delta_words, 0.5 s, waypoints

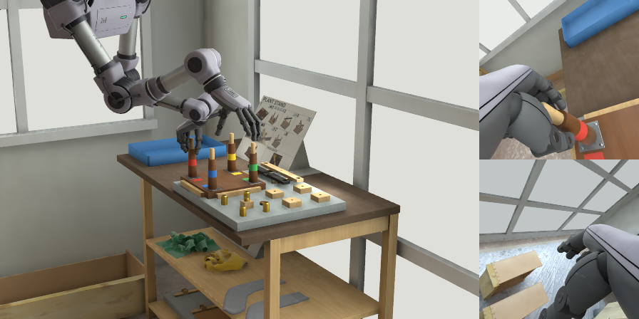R -7 481 2013, 0 100 0, 93 0 -36, 96, tips 15 -12 123, 26 105 124, 5 106 125, -16 106 122, -40 102 103. L -183 710 2707, 0 100 0, 70 0 -71, 34, tips 15 -22 125, 23 -71 125, 5 -71 126, -11 -40 66, -27 -38 59. Base. Camera 1716, 0 27 96, 100 0 0

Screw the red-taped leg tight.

R right 0 L near 1 tipaway 0 close 15t500496499i500509500m500511500r500500500l500500500 B500500500
